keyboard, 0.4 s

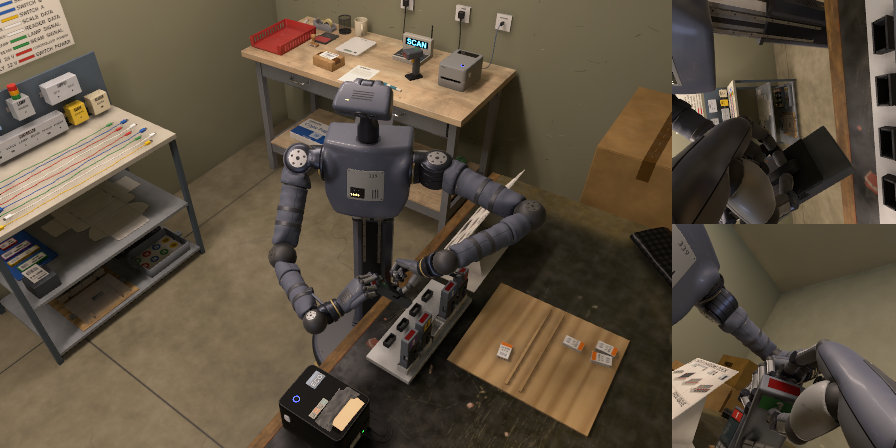R 76 1281 1174, 82 34 47, 34 -94 8, 27, tips 15 25 124, 23 67 126, 6 67 125, -10 40 66, -21 39 59. L 133 1317 1188, -63 74 -24, 22 -13 -97, 3, tips 18 -33 107, 18 -57 109, 7 -45 63, -11 -43 56, -22 -42 51. Base. Camera 2362, -3 66 75, 100 4 0

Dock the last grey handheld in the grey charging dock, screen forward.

R> x18 thumb 4 25 -14 index -1 -14 -5 middle 0 -12 -6 ring 0 0 -4 little 1 -1 -2 L> x3
